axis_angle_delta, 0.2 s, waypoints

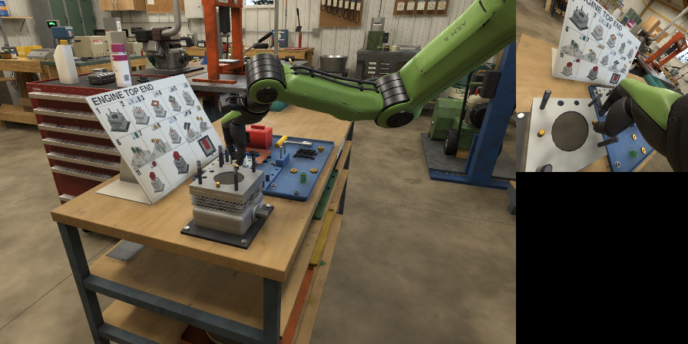R 465 -497 963, -3 -7 -100, 24 -97 6, 6, tips 16 31 124, 15 62 126, 6 44 74, -10 40 66. Base. Camera 604 180 1240, -25 -88 -42, -96 27 -1

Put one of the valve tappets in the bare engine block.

position: 0.0 0.0 0.5; rotation: 0.08 0.00 -1.00 0.7; gripper: 0.6; thumb: 0.0 0.1 0.0; index: 0.0 -0.1 0.0; middle: 0.0 0.0 0.0; ring: 0.0 0.0 0.0
base: 0.0 0.0 0.0
